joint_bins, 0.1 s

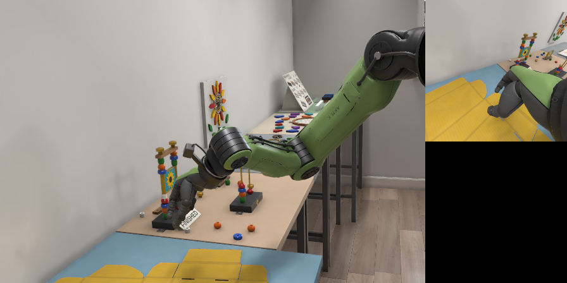R joints 3 42 116 -106 118, 455 -458 169, 47 -10 -88, -26 -96 -3, 23, tips 15 21 125, 15 74 125, 6 44 74, -10 41 66. Torso joints 754. Base. Camera 906 375 554, -55 -80 -22, -82 57 -6

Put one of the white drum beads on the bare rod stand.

128 129 122 124 138 61 128 128 128 128 128 128 128 128 128 128 128 128 128 128 128 128
